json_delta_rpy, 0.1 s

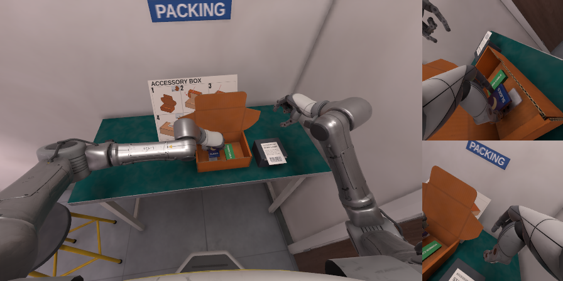R 604 -295 237, 32 23 -92, 90 21 37, 32, tips 13 18 134, 16 84 136, 7 47 80, -11 43 71. L 596 -44 52, 34 0 -94, -6 100 -2, 31, tips 13 -16 134, 16 -78 136, 7 -47 73, -11 -44 65. Base. Head -3 50. Camera 133 -5 673, 64 -3 -77, -5 -100 0

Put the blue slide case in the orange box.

{"left": {"position": {"x": 0.3, "y": -0.8, "z": -4.8}, "grip": 0.15}}
